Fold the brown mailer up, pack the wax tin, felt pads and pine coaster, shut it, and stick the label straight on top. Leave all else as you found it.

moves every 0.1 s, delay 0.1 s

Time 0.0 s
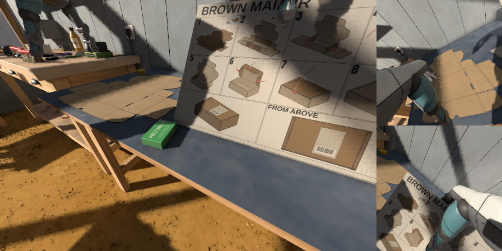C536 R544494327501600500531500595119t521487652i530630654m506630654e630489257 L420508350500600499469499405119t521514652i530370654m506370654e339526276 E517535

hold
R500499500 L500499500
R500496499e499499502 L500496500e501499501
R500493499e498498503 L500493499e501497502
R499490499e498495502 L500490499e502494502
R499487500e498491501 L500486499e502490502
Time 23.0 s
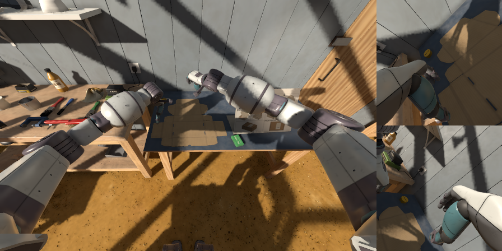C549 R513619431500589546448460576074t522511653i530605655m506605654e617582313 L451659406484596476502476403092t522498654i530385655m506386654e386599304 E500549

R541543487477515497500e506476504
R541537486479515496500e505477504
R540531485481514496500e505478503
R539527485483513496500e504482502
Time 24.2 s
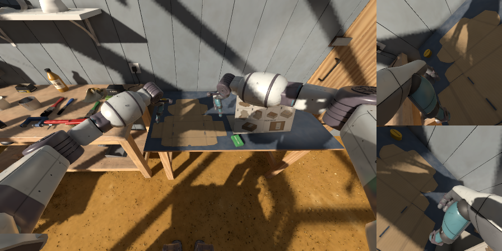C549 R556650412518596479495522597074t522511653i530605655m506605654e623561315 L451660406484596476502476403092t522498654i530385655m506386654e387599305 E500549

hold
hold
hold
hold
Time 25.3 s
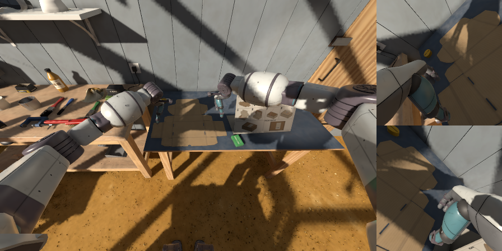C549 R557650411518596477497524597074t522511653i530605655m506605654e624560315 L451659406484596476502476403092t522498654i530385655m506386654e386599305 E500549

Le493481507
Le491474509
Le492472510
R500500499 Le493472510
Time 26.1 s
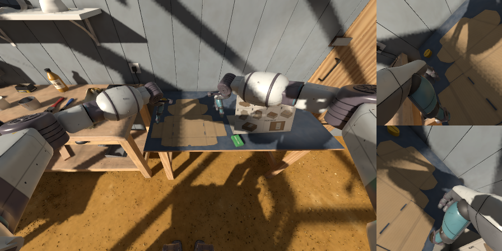C549 R557650411518596477497524597074t522511653i530605655m506605654e624560315 L451660405483596476503476403092t522498654i530385655m506386654e381580311 E500549

Le500471509
Le501473509
L501499501e502472510
Le504471510
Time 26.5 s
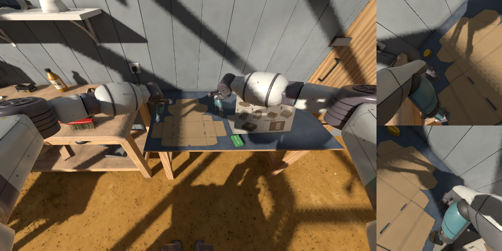C549 R557650411518596477497524597074t522511653i530605655m506605654e624560315 L451660406483596476503476403092t522498654i530385655m506386654e381568315 E500549

Le505472509
Le506474508
hold
hold
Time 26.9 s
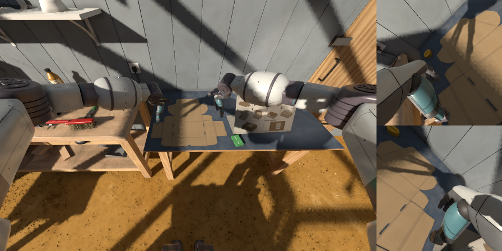C549 R557650411518596477497524597074t522511653i530605655m506605654e624560315 L451659406483596476503476403092t522498654i530385655m506386654e383556319 E500549

hold
hold
R499513500 L499506498
R498527498 L498513497
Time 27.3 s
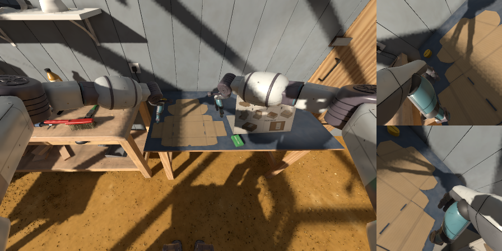C549 R557650411518596477497524597074t522511653i530605655m506605654e624560315 L451659406484596476503476403092t522498654i530385655m506386654e383555319 E500549

R498535497 L498517497e502506501
R498532499 L499514499
R498528499 L499513498
R498527497500499499500 L499516496
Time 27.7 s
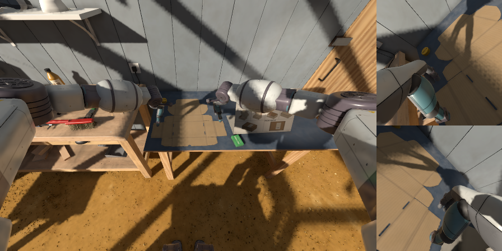C549 R556663410518596476497524597074t522511653i530605655m506605654e621567315 L451665405484596476503476403092t522498654i530385655m506386654e384558319 E500549

R499521498e495508502 L499515497
R499516498e497504501 L500513499
R499509499 L500509499
hold
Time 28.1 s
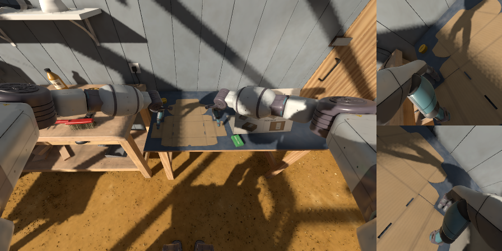C549 R556672409519595476497525597074t522511653i530605655m506605654e619571316 L450672403484596476503476403092t522498654i530385655m506386654e384561319 E500549

hold
hold
R498502494 L503502494
R496502487 L506503488
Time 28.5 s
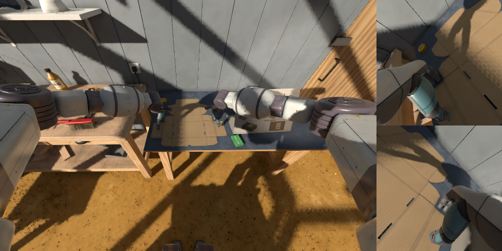C549 R555673409519596477497524597074t522511653i529605655m506605654e619571316 L450672403484596476503476403092t522498654i530385655m506386654e385562319 E500549

R496502479i501500500 L505502482e495498497
R498502474499501500500 L503502477
R500502472 L501502474
R500502471 L501501472i501502500
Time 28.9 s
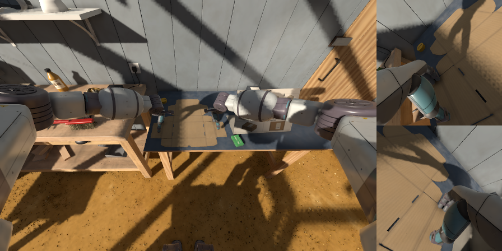C549 R554673402518596478497523597075t522511653i529606655m506605654e622571313 L452673397484596477503477403093t522498654i529384655m506386654e382561317 E500549

R500502470e514498490 L501501472e489498492
R501502470i501498500e514497490 L501501473e490497493
R501502471e513498490 L501501473498501500500i501502500e490498493
R501502470499501500500e513500490 L500501473e490499492
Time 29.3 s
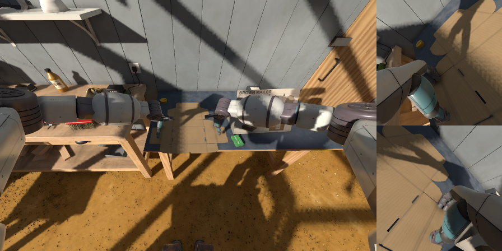C549 R554673390518596478498523597075t522511653i530606655m506605654e629571308 L453673385484596477503477403093t522498654i530385655m506386654e376561313 E500549

R500502470e512500490 L500502472e490500492
R500502470 L500501472499501500500e490500491
R500502470 L500501473e491500492
R500502472498501500500 L499501475
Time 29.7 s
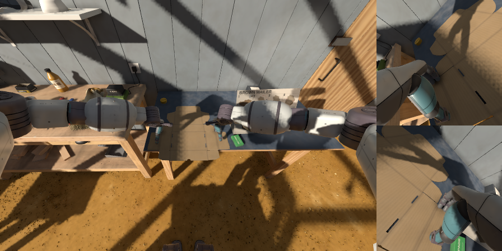C549 R554673377518596478498522597074t522511653i530605654m506605654e635570303 L452673373483596477502477403092t522498654i530386654m506386654e371561309 E500549

R499502478 L499502481
R500502484i500499500 L499501487
R500502492 L499501493
hold
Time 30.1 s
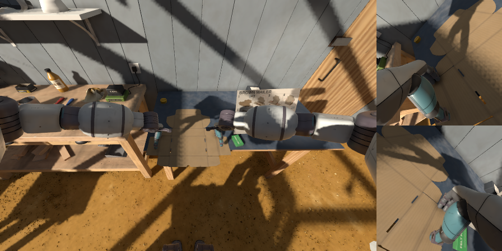C549 R554673368517596478499523597074t522511653i530605654m506605654e638571300 L452673365483596477501477403092t522498654i530386654m506386654e368561306 E500549

R500502499
hold
R500500500 L500500501i499500500
R499491503i500499501 L497490506499501500500
R494482506500501500500 L495479511499501498500
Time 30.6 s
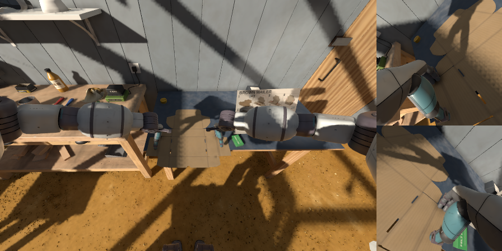C549 R554673367517596477499523597074t522511653i530605654m506605654e638571300 L452673364483596477501476403092t522498654i530386654m506386654e368561306 E500549

R480482502503501502500e493495507 L493477511500500493500e487486489
R464493492505500503500i500501500e488504510 L491485506500499488500
R455500486506500504500e484513511 L489490503499498484500
R450502485507501505500e481517512 L490491503499497482500
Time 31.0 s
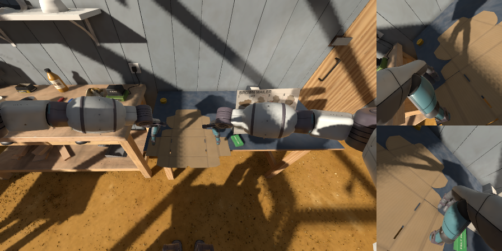C549 R545667367515597481499520598074t522511653i530605655m506605654e636570302 L450665368492597476498476403092t522498654i529386654m506386654e362557301 E500549

R449503485507501505500e478518512 L490490503500497482500
R449505484507500505500e476521512 L491491503500498482500
R450504484507500505500e474522512 L491492503500498481500
R451505484507501505500e473523511 L491493502500497481500
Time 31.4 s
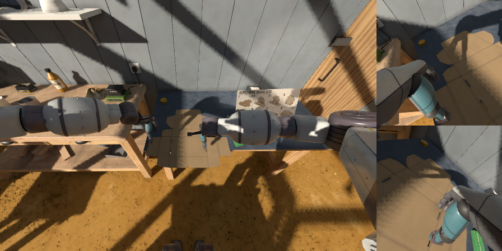C549 R523668361507599491499509600075t522511653i530606655m506605654e627578307 L447661369518595476496476403092t522498654i529386654m506386654e353556290 E500549

R456506488506501504500e472521510 L491493503500497480500
R462509491505500503500e474519509 L492494504499497479500
R471513495504500502500e477517507 L493496505499497479500
R479513497504500501500 L494498507499497479500e493516483
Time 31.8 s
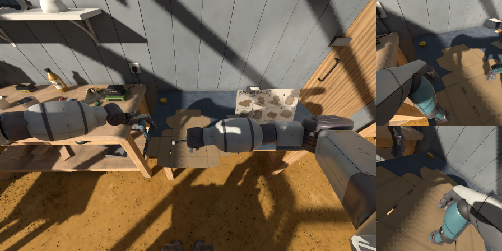C549 R504671356501600499500501600075t522511653i530606655m506605654e615587312 L445657371545586476493477403092t522498654i529386654m506386654e347557281 E500549

R487510498507500500500 L495498508499497479500e495524483
R493507496511500500500 L495500506499497479500
R498504494515500500500 L496501505499497480500
R499502494517499500500 L497501506499497480500
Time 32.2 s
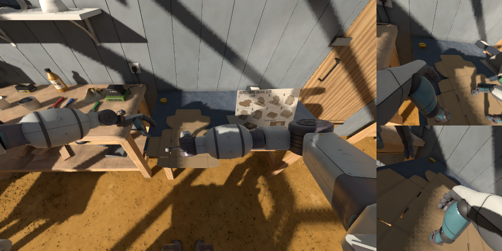C549 R497675355501600510500490600075t521511653i530606655m506605654e609593313 L444655373569568477489478403092t522498654i529386654m506386654e345566274 E500549

R500502493518500500500 L498502506499498482500
R500503494519500500500e496516494 L499504505499498484500
R500503494519500500500i500499499e494515495 L502503505499498486500e507531492
R501503494519500500500e493516494 L506504504498498489500e509528494
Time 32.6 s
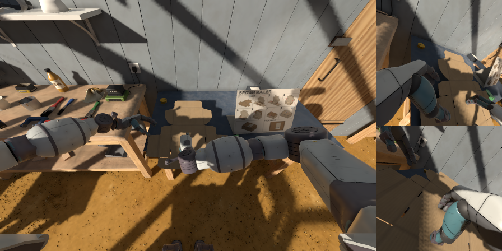C549 R497674354500594535500465594075t521511653i530606655m506605654e608599310 L443654376585548478487479403092t522498654i529386654m506386654e346579269 E500549

R501504494519500500500e491516494 L511505504499499493500e509523498
R501504495518500500500 L516506504e509516502
R501504497515500499500t502500500 L522506503e509511507
R501503498511500499500 L525506505e509508510
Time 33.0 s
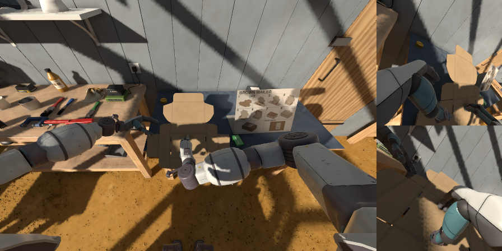C549 R497674352500581558500442581074t521511653i530605654m506605654e605605308 L448656378590539479486479403092t522498654i529386654m506386654e350589268 E500549

R501503500507501500500 L529508505e510508513
L531508505e511508514
R501502502 L533507505e513507515
L533509505e514507515
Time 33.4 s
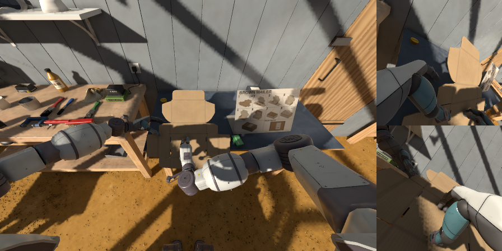C549 R497674351500575567500433575074t521510653i530605654m506605654e603608307 L460658380590538479486479403092t522498654i529386654m506386654e354593274 E500549

L532508506e514507516
L531509505i500501500m500501500e514507515
R500502505494500499500 L520507503502499500500t500499500i500502500e509507508
R500501507487500499500 L507505501503499500500t500493501i500506501m500503500
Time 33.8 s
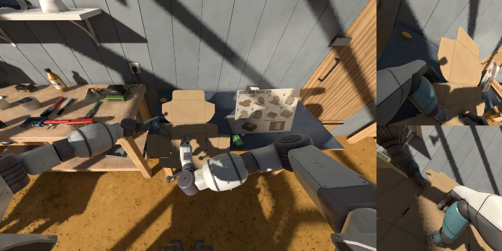C549 R497674351500575567500433575074t521511653i530605654m506606654e603608307 L474662382590539479486479403092t522498654i529386654m506386654e360596280 E500549

R501501508483500500500i500501501 L500506500504499501500t500499500i500501500m500501500
R501502509483500500500 L500505500505499500500t500496500i500504500m500502500
R501502509483500500500e506485506 L501506500505498500500t499504499i500499500
R501503509483501500500i500501500e505484507 L501508500505498500500t500500499i501501500m500502500
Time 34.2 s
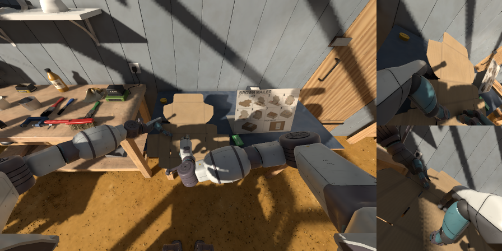C549 R496674353500587549499451587074t521511653i530605655m506606654e607603308 L476664382590540482487485402087t522495654i529389655m506388654e362599279 E500549

R501504509482501500500t502499500e504486507 L502507500506498500500t500495500i501505500m500503500
R501505508482500500500e504487506 L501508499507498501500t501483500i500512500m500506500
R501507507482500500500e503487506 L501508499507498501500t501473499i500519499m500510499
R501508507481500500500e501488506 L502506500507498501500t501472497i500519499m500512499
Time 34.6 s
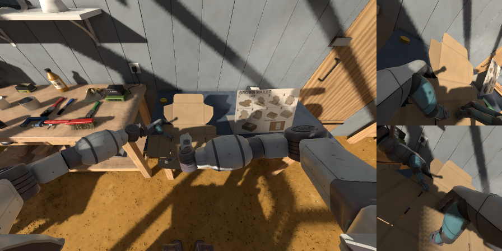C549 R496674354500596527500473596074t522511653i530605655m506606654e608597311 L476668382590542488490493401078t522490654i529394654m506391654e363605275 E500549

R501510507480500499500i500502500e500489507 L502507500507498501500t499509500i501493500m500499500
R501511506481500499500e498491507 L503506499507499501500t499512501i501494501m500502501
R501510503487500500500 L503503494510498504500t499518501i502488500m500496501
Rt501500500 L503499488513496507500t500508500i502493500m500498500
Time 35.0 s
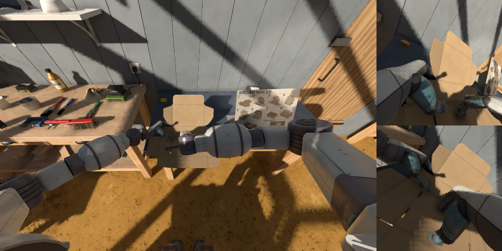C549 R496675356500600502500498600075t522510653i529605654m506606654e608592314 L477671382590543494493502400064t522481654i529397655m506397654e365612271 E500549

R502509499t499500500i501503501 L503499484514495507500i502494500
L504500483513495507500i501497500
Ri501504501 L504503484511495508500i501501500
R501509500496500499500 L503505486509496508500i500503500
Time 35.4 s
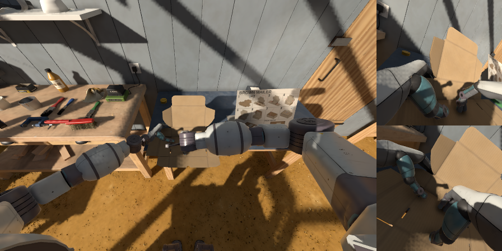C549 R496675357500600500500500600075t522510653i529604654m506605654e609592314 L477671377585551509499520402077t522489654i530389654m506395654e364616261 E500549

Rm500500501 L503508486508496508500i500505500
Ri502504500 L503508486507496507500i500506500
L503506491504497505500i500503501
Rm500501501 L503506495t498499500i499505501m500502500
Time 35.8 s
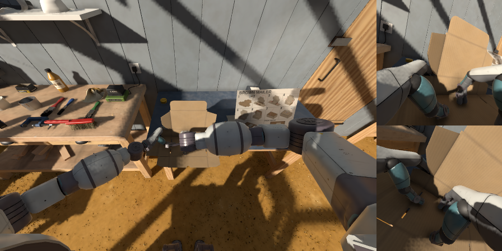C549 R496675357500600500500500600074t522510653i529604655m506605654e608592314 L477673372578558522503531405073t524486654i531390654m506395654e361616257 E500549

Ri502504500 Lt497499500i499505501
Lt497501500i499505500
L503504500t497504500i500503500
Rt499501500 L503505500i500501500
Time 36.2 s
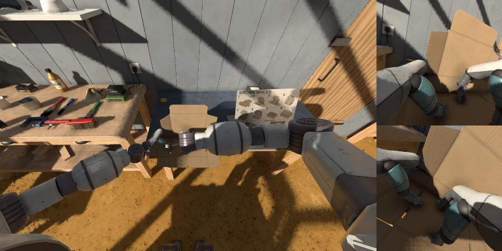C549 R496675357500600500500500600075t522510653i530605654m506606654e608592315 L477674371577559523504532405067t525481653i530392655m506396654e360614257 E500549

L503506500t496506500m500499500
L503508500t496506500
Ri501504501 L503508500i501500500
Lt495507500
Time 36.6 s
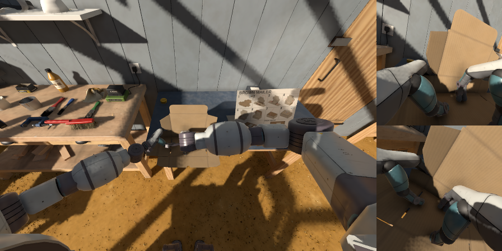C549 R496675357500600500500500600075t521510653i530605654m506606654e608592315 L476674371577559523504532405067t526482653i530392654m506396654e360615258 E500549

hold
Ri500504500 L504507500i500501500
hold
hold
R502496495503500502500m500500501 L504508500
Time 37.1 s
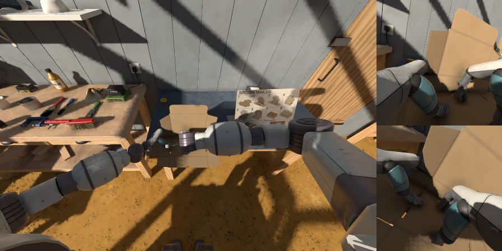C549 R496675357500600500500500600075t521511653i530606655m506606655e608592315 L476674371577559522503531405068t527481653i530391654m506396654e360614258 E500549

R501484487510500505500
R500478480516498508500i500498500m500499500e518505486 L504507499
R498482471519497509500i500497500m500499499e517511482
R496491463521496510500i500496500e515521476 L504507498t492507500
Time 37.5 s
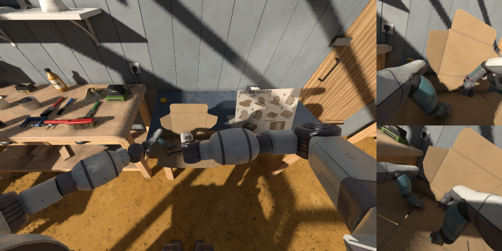C549 R496668350491598518499481598076t521511653i530608655m506606655e613593310 L476675370577559522503531405069t530482653i530391654m506396654e360614257 E500549

R494495459522495512500e512527473 L504508499
R494499458523495512500e509530472 L503509499
R493502459523495511500e504531473
R491508466522495511500e498529477 L504509498
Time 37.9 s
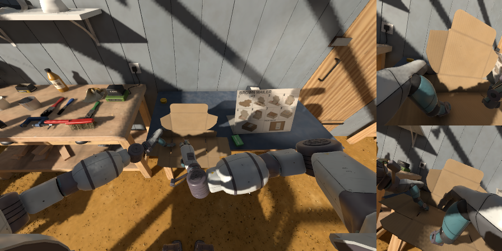C549 R492665334474584548498450587074t521511653i530605655m506605655e618604300 L476675371578559522503531405069t531482653i530391654m506396654e361615257 E500549

R490516474520494510500e493527482
R489524483519494508500e489525486
R489527491517494506500e486522490 L504510499
R493518505510496504500e490510498
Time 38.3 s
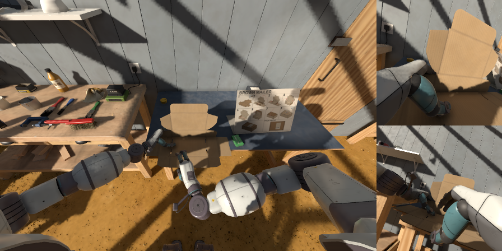C549 R487671324460563567500427568074t521511653i530605655m506605655e616616292 L476675371577559522503531405068t531482653i530391654m506396654e361615257 E500549

R498507518e497498505
R501498525499500500500e502490509
R501495522496500500500e504488508 L504509499
R501489518491500500500t501500500e508485508
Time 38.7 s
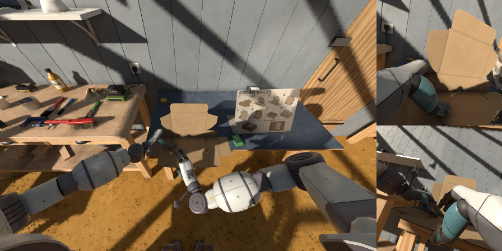C549 R486673331457559569500424565075t521510653i530605655m506605655e613617293 L476675371578559522503531405068t532482653i530391654m506396654e361615257 E500549

R501483515487500500500m500499500e512481509
R500483515484500500500t501507501i500499500e512478511
R499484517483500500500t501517500i500494499m500496499e510476512
R500486519483500500500t502528499i499487499m500493499e509475513
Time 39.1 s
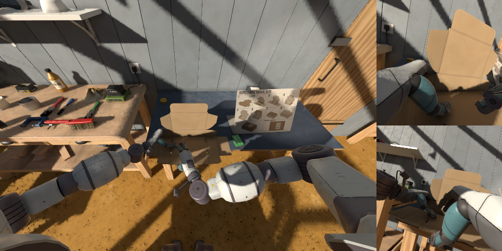C549 R486667336457571556500438579079t520505653i530605655m506604655e617609297 L476675371578559522504531405068t532481653i530391654m506396654e361615257 E500549

R500489521482500500500t502530498i499486499m500492499e507475514
R500492522482500500500t502525497i500490499e505474514 L503510498
R500492525483500500500t500496501i500505501m500501501e503473515
R500494526485500500500t501491501e501475515
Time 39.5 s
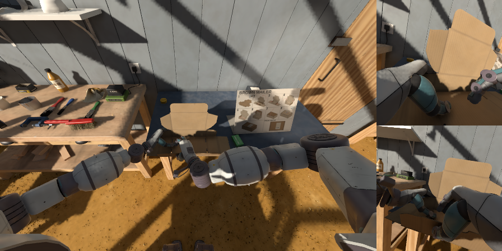C549 R486664344456583536500460592047t521526652i529590654m506596653e620599302 L476675371578559522504531405068t532481653i530390654m506396654e361616257 E500549

R500498526486500500500t501492501i500506501m500500501e500478514 L503510498
R500503526488500500500t501499500m500499500e498482512
R500506527491501500500t501504500e496486510
R501510525493501500500t501507500
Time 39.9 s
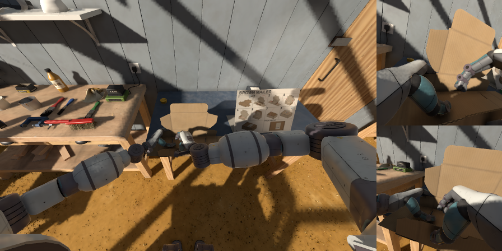C549 R486664353456588519500478598067t521511653i530597655m506598654e620589308 L476675371578559522504531405067t532480653i530390654m506396654e361616257 E500549

R501512522495500500500t502509500
R501509514t502511500
Rt501513500
R500501504t501515499
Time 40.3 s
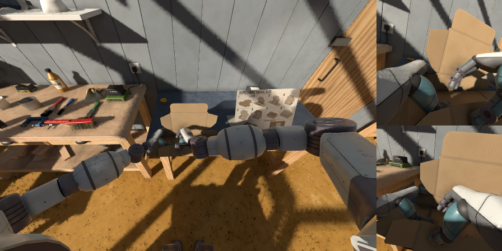C549 R486667359456589514500485599068t522509653i530597655m506598654e619587310 L476676371578559522504531405067t533480653i530390654m506396654e361616257 E500549

R501500503t500505500i500498500m500498500
R508493495502500501500t500505500m500499500
R517486487503500502500t499506500i500496500m500498500e521495487
R526485482502501502500t499508500i500495500m500497500e528491482
